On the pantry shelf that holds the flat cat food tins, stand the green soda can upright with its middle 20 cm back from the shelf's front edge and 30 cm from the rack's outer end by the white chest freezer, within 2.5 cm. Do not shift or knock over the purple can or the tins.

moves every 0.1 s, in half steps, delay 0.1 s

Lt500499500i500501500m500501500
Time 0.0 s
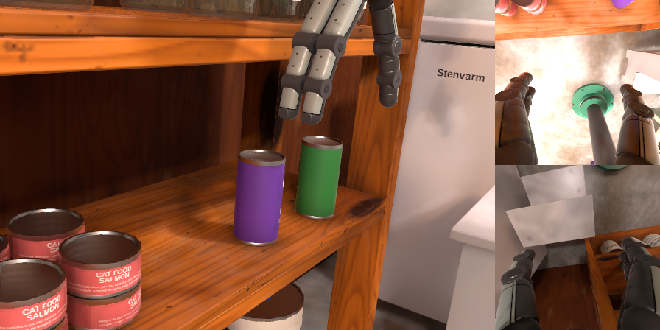C516 R623507463500600500433500425126t500425646i512574647m488574647e651390431 L525518368500600500566500575126t500575645i512426647m488426647e549394349

L507506513504500505500t500494500i500506500m500506500
L518516530511498513500t500488500i500512500m500512500
L531526548517498518500t500488500i500512500m500512500
L538532561523496524500t500496501i500503501m500503501
L543536568527494526500t500485502i500511502m500511502
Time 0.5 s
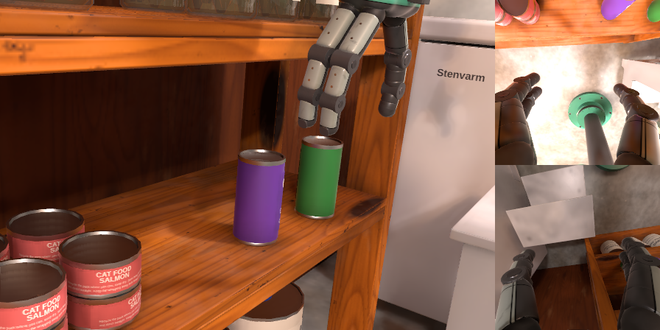C516 R623507463500600500433500425126t500425646i512574647m488574647e651390431 L530524378488599511565500576108t500563646i512438647m488438647e557397354

L543536573529494527500t500501500i500502500m500502500
L542536575528494529500t500501499i500502499m500502499
L539536580527492530500t500502499i500499499m500499499
L538540582524492531500t500484501i500511501m500511501
L534540584523492533500t500500499i500499499m500499499
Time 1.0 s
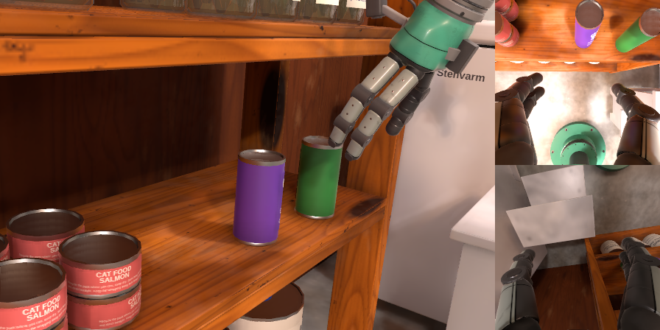C516 R623507463500600500433500425126t500425646i512574647m488574647e651390431 L539533399463588531561498580099t500558647i512442647m488442647e576410371

L531538585523492533500i500497499m500497499e623590593
L530538584520490534500e632600589
L531538582520490534500e628606578
L532538581520492535500e617610565
L531538578520492535500
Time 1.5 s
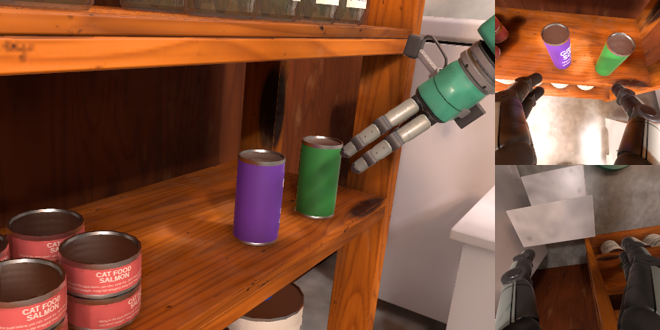C516 R623507463500600500433500425126t500425646i512574647m488574647e651390431 L546543421437566540554501584105t500562645i512440647m488440647e607435393

L531538573522492535500
L527534572521492532500
L522534569520494531500
L509534559517494527500
L496528546513494518500
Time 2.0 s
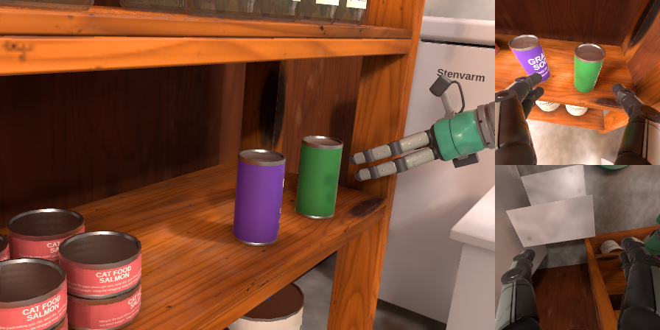C516 R623507463500600500433500425126t500425646i512574647m488574647e651390431 L551551440419540543548501588105t500562645i512440647m488440647e621462404

L489518528508496511500
hold
hold
hold
L496502503
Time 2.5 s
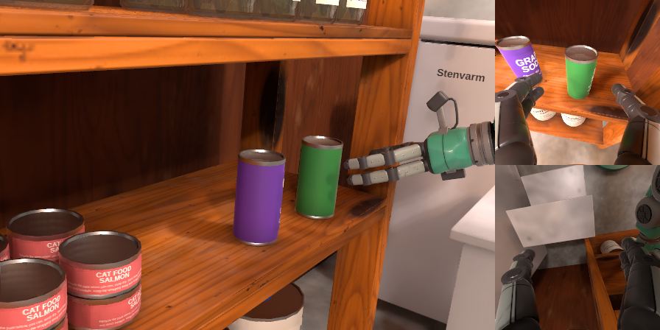C516 R623507463500600500434500425126t500425646i512574647m488574647e651390431 L550553443417534543546500589105t500562645i512440647m488440647e620468405

L479506514
L462510525
L451514533
L450516534502502501500
L454516527
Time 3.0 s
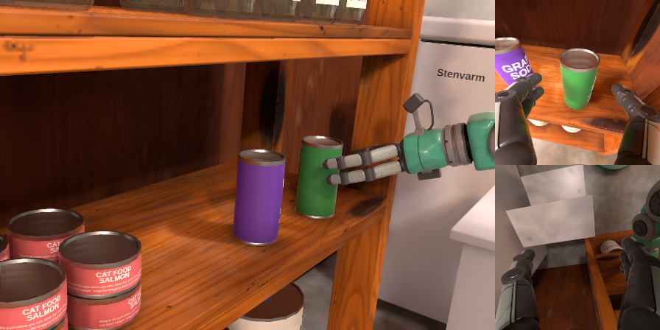C516 R623507463500600500433500425126t500425646i512574647m488574647e651390431 L540556450416534543546500589105t500562645i512440647m488440647e610471407

L462516520t500495500i500503500m500503500
L470512518t500489500i500509500m500509500
L479508514t500486500i500512500m500512500
L490504506t500490500i500512500m500512500
Li500505500m500505500
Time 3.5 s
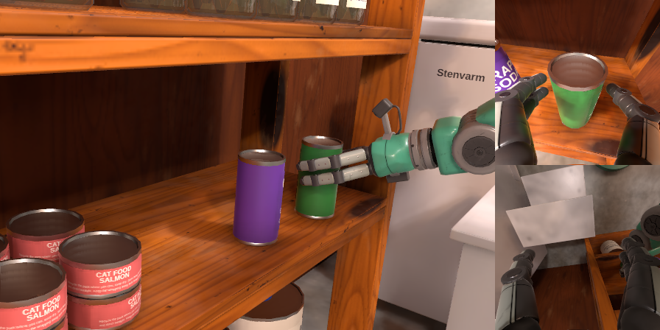C516 R623507463500600500434500425126t500425646i512574647m488574647e651390431 L533559454416534544546500589082t500549645i512450646m488450646e603475407

Lt500497500i500505500m500505500
Lt500504500i500504500m500504500
Lt500491500i500514499m500514499
Lt500501500i500501500m500501500
Lt500495500i500504500m500504500
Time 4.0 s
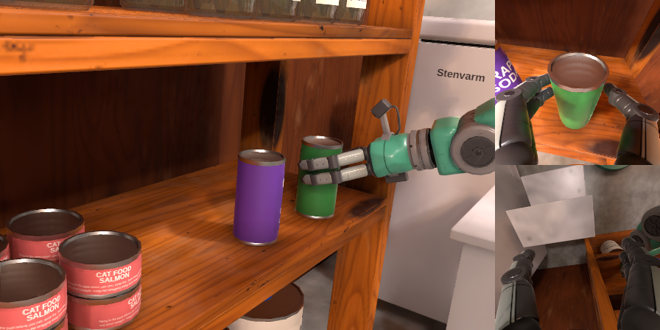C516 R623507463500600500434500425126t500425646i512574647m488574647e651390431 L533559454417534544546500589067t500545646i512461646m488460646e603475407

L502500501t500493500i500506501m500500501
Lt500490500i500512500m500501500
Lt500488500i500512500
Lt500494500i500502500m500502500
Lt500484497i500512498m500513499
Lt500472492i500523494m500523496
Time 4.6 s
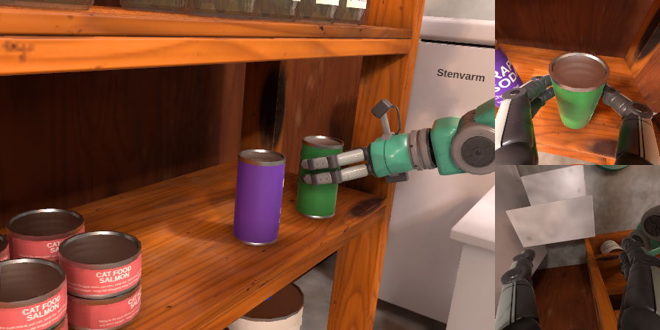C516 R623507463500600500433500425126t500425646i512574647m488574647e651390431 L533559454417534544547500588060t500538646i512463647m488460647e603475407

Lt500465487i500530491m500528493
L501496498
L501490498t500464487i500531491m500529493
L500484500
L499478502
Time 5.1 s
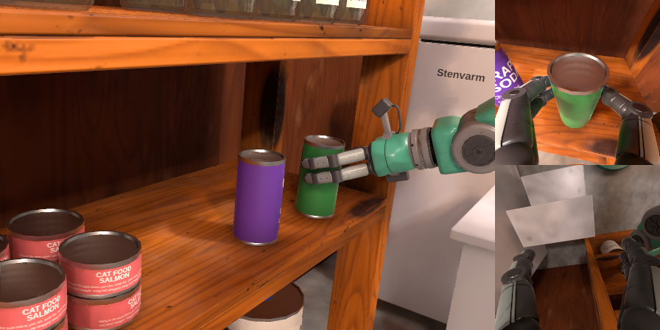C516 R623507463500600500434500425126t500425646i512574647m488574647e651390431 L534557454417534544547500588056t500536645i512464646m488462646e604473407

L499480502
L500488500
hold
hold
L497500501
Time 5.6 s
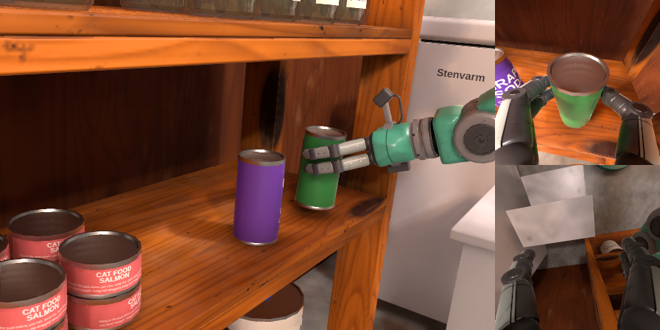C516 R623507463500600500434500425126t500425646i512574647m488574647e651390431 L533554454417534544547500588056t500536645i512464646m488462646e604471407

L482498508500496500500
L463498514500492500500
L442498519500486500500
L427496522500480500500
L421494521500478500500
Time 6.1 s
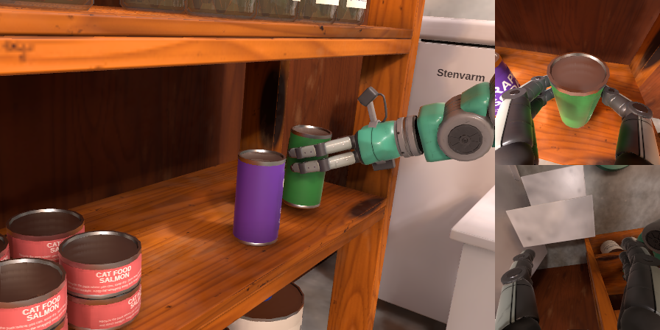C516 R623507463500600500434500425126t500425646i512574647m488574647e651390431 L524555457413534537539500592056t500536645i512464646m488462646e597474409

L421496516501480498500
L419496507502488501500
L419496502502496501500
L424502493
L434508487500500500500
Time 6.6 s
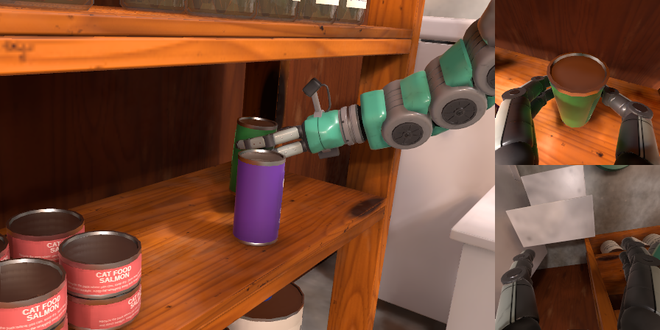C516 R623507463500600500434500425126t500425646i512574647m488574647e651390431 L502554459409534525527500596056t500536645i512464646m488462646e586481409

L449510486
L461514488t500472492i500524494m500523495
L476518489t500490498i500508499m500508499
L489518494t500501500i500499500m500499500
Lt500501500i500499500m500499500
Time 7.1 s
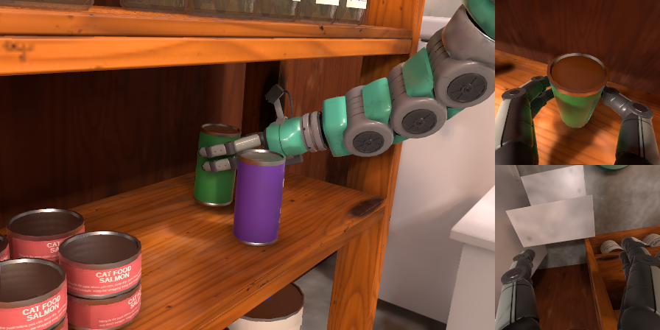C516 R623507463500600500434500425126t500425646i512574647m488574647e651390431 L492558456409533525527500596058t500537645i512464647m488462646e580487406

L501506498i500499500m500499500
Lt500499500
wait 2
Li500501500
Lt500506500i500494500m500494500
L503500499t500513500i500486500m500488501
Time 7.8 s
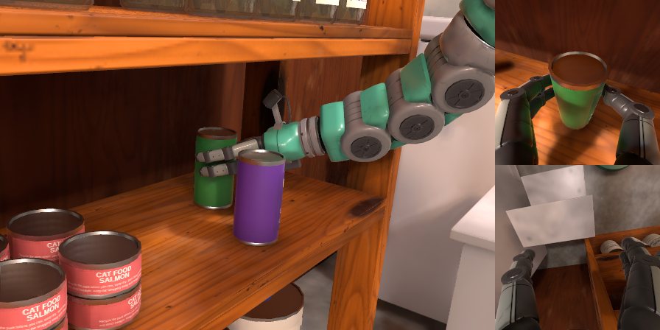C516 R623507463500600500433500425126t500425646i512574647m488574647e651390431 L491559456409534526527500596062t500540645i512462647m488460646e580487406

L504500502t500521499i500480499m500483500
L502500508t500519500i500481500m500482500
L503500511t500515500i500482499m500481499
L506500514t500511501i500488500
L506500519t500508500m500493500
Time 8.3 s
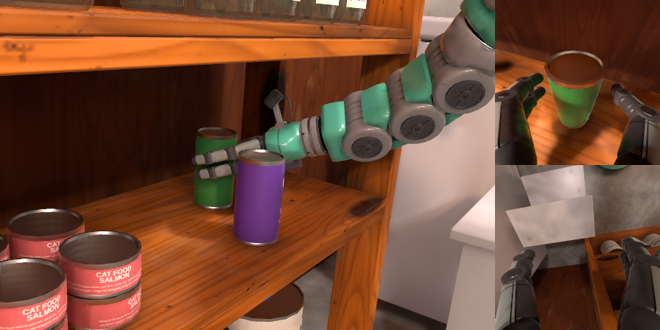C516 R623507463500600500434500425126t500425646i512574647m488574647e651390431 L492559457409534525527500596110t500564645i512437647m488436647e581488407

L504500518i500497500m500498500
L515498510t500502500
L532496499
L556492494
L578488494500502500500t500499500
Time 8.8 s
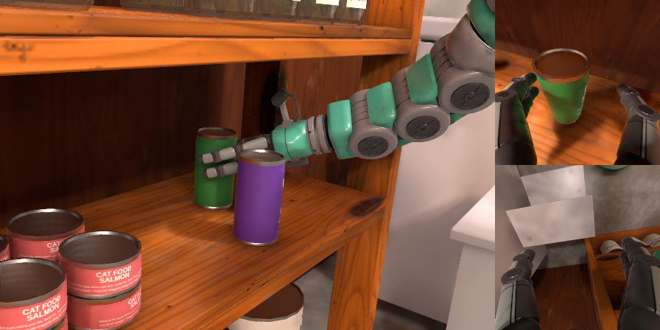C516 R623507463500600500433500425126t500425646i512574647m488574647e651390431 L497559460409534526527500596121t500570646i512432647m488432647e585486408

L594486494498508499500
L600484492499518497500
L596490486497526494500
L583490481495530488500
L576490477491532484500t500506500i500494500m500494500
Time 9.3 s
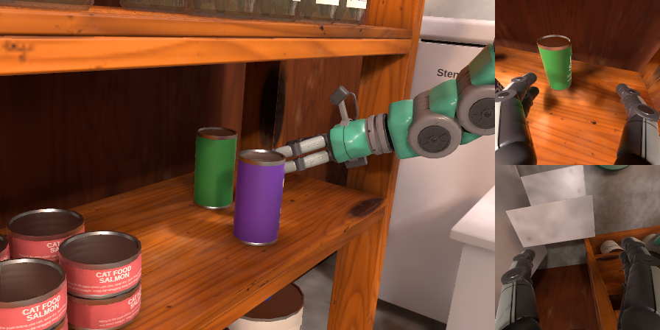C516 R623507463500600500434500425126t500425646i512574647m488574647e651390431 L523556458416537540543500590120t500569646i512432647m488432647e595471407

L575486474489534483500
L573488474490528485500t500505500e514438478
L567488477491518491500e525454488
L551494485494510494500
L524496493
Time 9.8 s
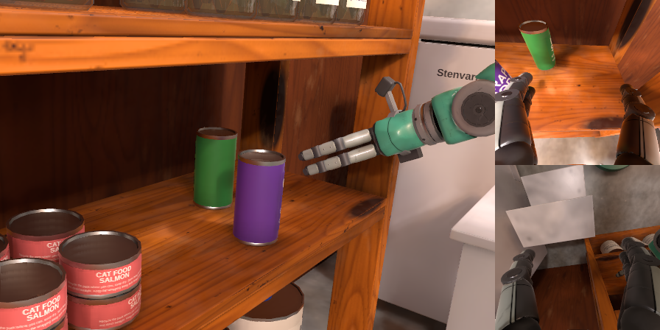C516 R623507463500600500433500425126t500425646i512574647m488574647e651390431 L542553452432549556563500577126t500575646i512426646m488426646e601457402

hold
hold
hold
hold
hold
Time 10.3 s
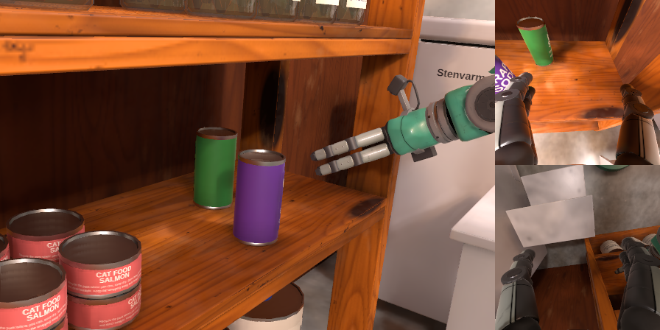C516 R623507463500600500434500425126t500425646i512574647m488574647e651390431 L544553451433549556564500577126t500575646i512426647m488426647e601457402

hold
hold
hold
hold
hold
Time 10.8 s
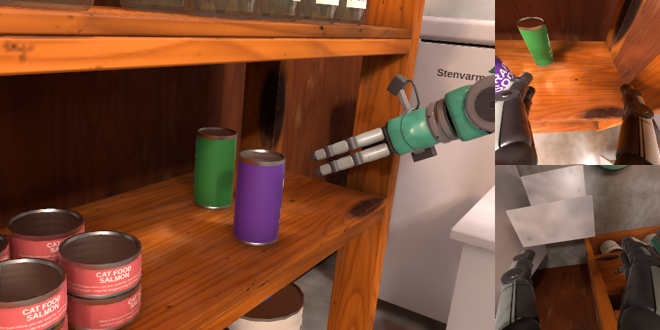C516 R623507463500600500434500425126t500425646i512574647m488574647e651390431 L544553451433549556564500577126t500575646i512426647m488426647e601457402

hold
hold
hold
hold
hold
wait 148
done
